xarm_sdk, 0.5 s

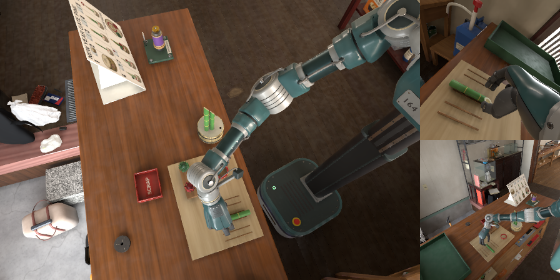R 544 -45 60, -15 4 -99, 19 98 1, 32, tips 14 23 124, 24 70 126, 6 71 125, -10 40 66, -21 40 59. Base. Camera 655 34 968, -21 -36 -91, -88 48 1
arm.set_servo_cartesian([543.6, -45.4, 59.9, 179.3, -8.8, 169.3])
arm.set_gripper_position(285)
arm.move_thumb(14.4, 23.2, 124.0)
arm.move_index(23.8, 70.1, 125.6)
arm.move_middle(6.1, 70.5, 125.1)
arm.move_ring(-9.9, 40.3, 65.9)
arm.move_little(-21.2, 39.6, 59.3)
base.move(0.0, 0.0, 0.0)

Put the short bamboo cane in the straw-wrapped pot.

arm.set_servo_cartesian([543.9, -45.5, 56.9, 179.5, -8.9, 169.2])
arm.set_gripper_position(286)
arm.move_thumb(14.5, 23.4, 124.0)
arm.move_middle(6.1, 70.1, 125.1)
arm.move_little(-20.9, 39.6, 59.5)
